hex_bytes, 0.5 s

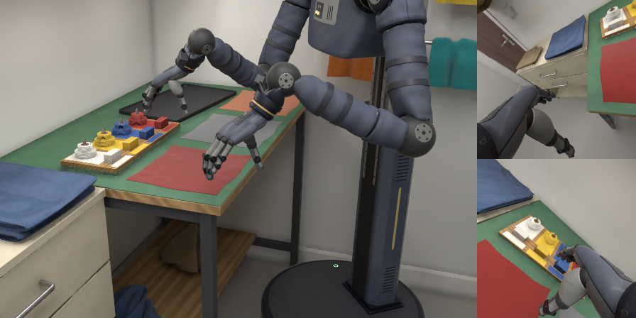R -202 468 1497, 0 100 0, -97 0 25, 96, tips 15 -12 123, 21 106 124, 4 106 125, -12 107 122, -28 104 102. L -9 483 1125, 0 100 0, 96 0 28, 96, tips 15 12 123, 21 -106 124, 4 -106 125, -13 -107 122, -28 -104 102. Base. Camera 596, 0 38 93, 100 0 0

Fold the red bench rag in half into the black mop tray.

9FE7457FC8057EA7090008008008008008008008008008008008008008008008007D5819807800800800000800800800800800800800800800800800800800800800802800718
